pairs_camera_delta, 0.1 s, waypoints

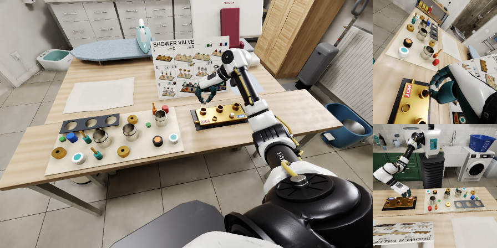R 87 -111 737, -2 63 78, -99 -11 7, 10, tips 16 35 124, 24 60 125, 6 60 125, -10 43 56, -22 42 51. Base. Camera 630, 2 -63 -78

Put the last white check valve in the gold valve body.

position x=+36 y=+30 z=+10 rotation rx=+0.1 ry=-4.0 rz=-4.9 grip=-10 thumb thumb_x=+0 thumb_y=+10 thumb_z=-3 index index_x=-1 index_y=-4 index_z=-1 middle middle_x=+0 middle_y=-7 middle_z=-3 ring ring_x=+0 ring_y=+0 ring_z=+0 little little_x=+1 little_y=-2 little_z=+1 | base forward=+0 left=+0 turn_left=+0.0
